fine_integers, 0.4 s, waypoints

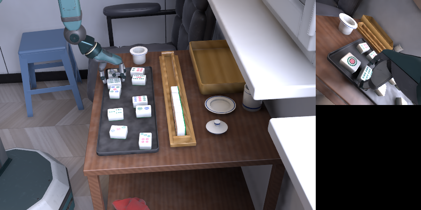R 515 167 31, 0 -1 -100, 94 34 0, 35, tips 16 13 124, 15 81 126, 6 44 74. Camera 930 -972 779, -17 79 -59, 98 19 -3
51466,16690,3119,18048,25575,-152,3461,1554,1260,12437,1527,8080,12553,617,4363,7428

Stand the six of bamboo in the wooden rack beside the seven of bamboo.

51662,16728,3119,17956,25562,-191,1701,1536,1852,12343,1518,7304,12462,617,4363,7128
